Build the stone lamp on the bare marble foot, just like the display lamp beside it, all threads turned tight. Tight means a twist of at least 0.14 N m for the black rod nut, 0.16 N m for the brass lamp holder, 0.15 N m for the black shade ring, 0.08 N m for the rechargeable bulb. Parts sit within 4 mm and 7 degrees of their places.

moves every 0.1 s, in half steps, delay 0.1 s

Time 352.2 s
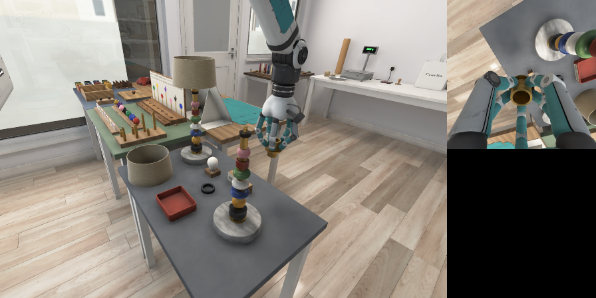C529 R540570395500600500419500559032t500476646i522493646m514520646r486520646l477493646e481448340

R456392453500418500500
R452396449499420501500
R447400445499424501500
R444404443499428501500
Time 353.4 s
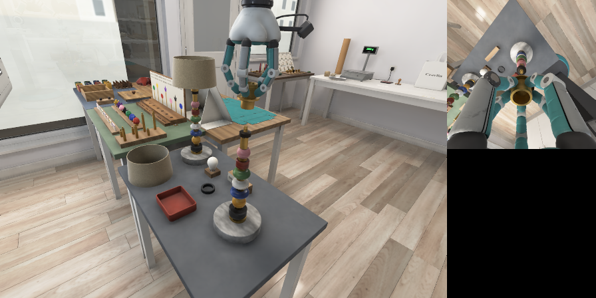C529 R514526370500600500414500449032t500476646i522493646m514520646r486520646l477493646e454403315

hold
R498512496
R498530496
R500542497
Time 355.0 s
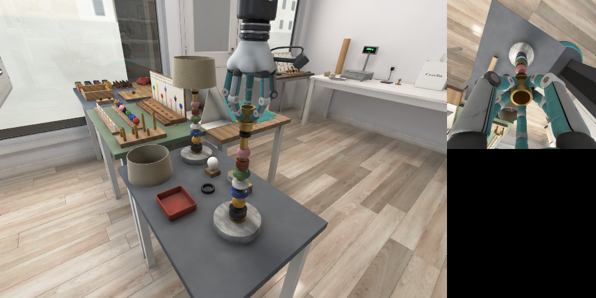C529 R514540370500600500401500488032t500476646i522493646m514520646r486520646l477493646e459408319

R497500497500608500500i489504495m492492495l511504495
R499500499500608500500
R499502499500606500500
R499500499500606500500
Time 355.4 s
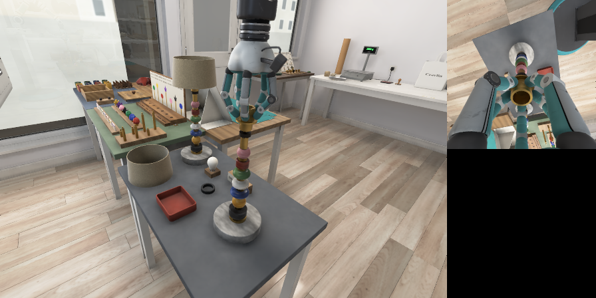C529 R514540370500600500422500563032t500476646i522493646m514520646r486520646l477494646e459408319

R499500499500608500500
R499502499500608500500
R500500497500606500500
R500500497500606500500
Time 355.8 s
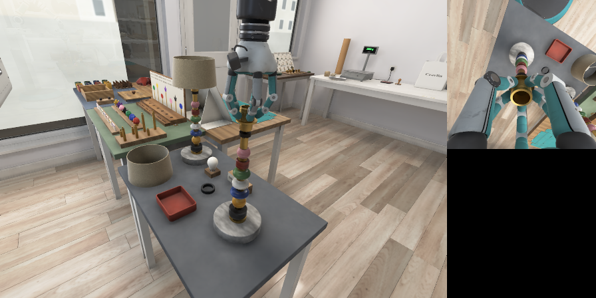C529 R514540370500600500501500600032t500476646i522492646m514519646r486520646l477494646e459408320

R500502497500606500500
R500500497501606499500
R500500497501608499500i489505495m491493495r506491495l512502495
R500502497500608500500
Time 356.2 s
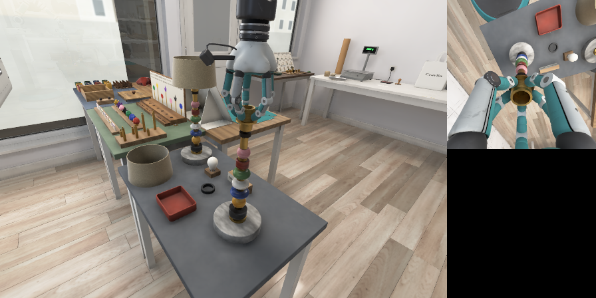C529 R514540370500600500565500576032t500476646i522492646m514519646r486520646l477494646e459408320

R500500497501606501500
R500500497501606501500
R500500497500606500500
R500500497500606500500
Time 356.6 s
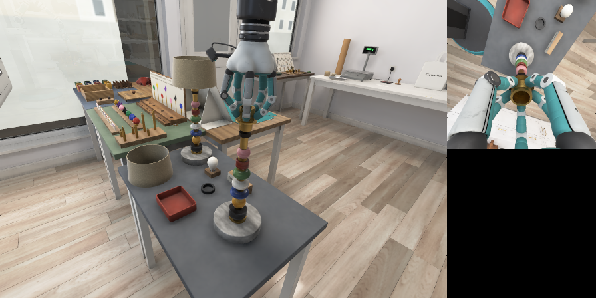C529 R514540370500600500600500507032t500476646i522493646m513520646r485520646l477493646e460408320

R498500496500606500500
R500500494500608500500
R498502496500608500500t500508497m492492495l511504495
R498500496500606500500
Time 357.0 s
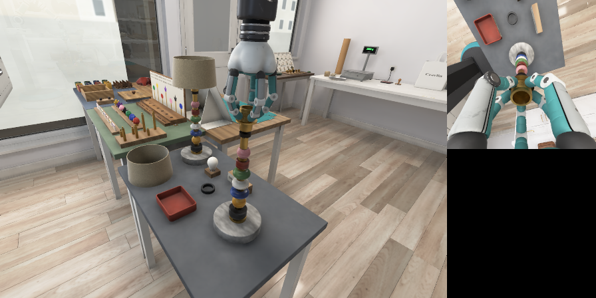C529 R514540370500600500574500433032t500476646i522493646m513520646r485520646l477493646e460408320

R498500496500606500500
R498502496500606500500
R498500496500606500500
R498500496500606500500
